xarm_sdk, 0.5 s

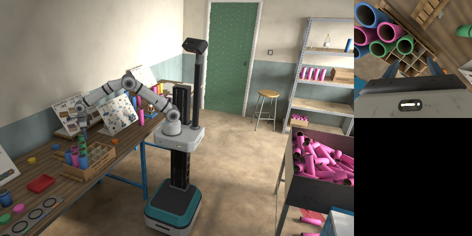R 436 -520 225, 0 0 -100, -72 -69 0, 76. Base. Camera 1498 637 1057, -83 -34 -43, -39 92 1
arm.set_servo_cartesian([435.7, -519.7, 225.3, -179.9, -0.1, -46.1])
arm.set_gripper_position(588)
base.move(0.0, 0.0, 0.0)

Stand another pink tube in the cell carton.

arm.set_servo_cartesian([278.8, -506.9, 228.5, -180.0, 0.1, -46.1])
base.move(0.0, 0.1, 0.0)
